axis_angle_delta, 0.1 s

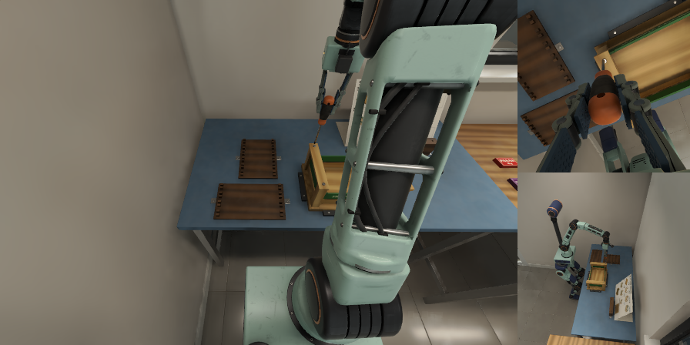R 541 -81 321, 0 0 -100, -19 -98 0, 31. Base. Head 0 53. Camera -5 135 689, 61 0 -79, 0 -100 0

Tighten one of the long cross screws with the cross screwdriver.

position: 0.0 0.0 0.1; rotation: 0.00 0.00 1.00 27.0; gripper: 2.2
base: 0.0 0.0 0.0
